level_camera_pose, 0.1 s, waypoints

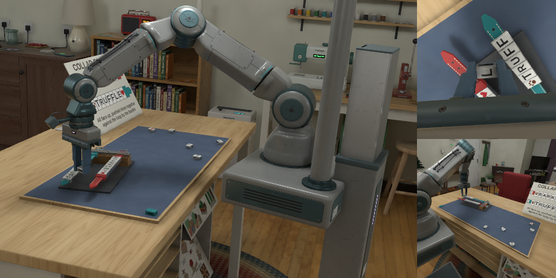R -316 517 1405, 1 100 1, -76 0 64, 27. Camera 601, 2 28 96, 100 -6 0
R421629601501600501424500564027

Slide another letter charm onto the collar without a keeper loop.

R411632585500600501402500518017
